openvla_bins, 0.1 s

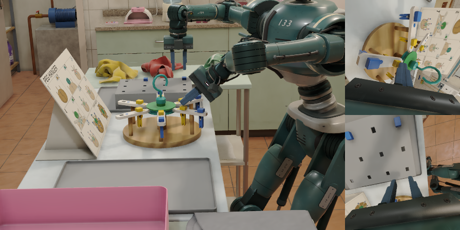R 25 -186 2218, 3 94 33, 100 -3 -1, 32. L 39 -46 1898, -72 57 40, -65 -76 -8, 0. Base. Camera 697, -3 -95 -32

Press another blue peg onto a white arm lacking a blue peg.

131 128 151 128 128 128 74 128 128 128 128 128 128 0 128 128 128
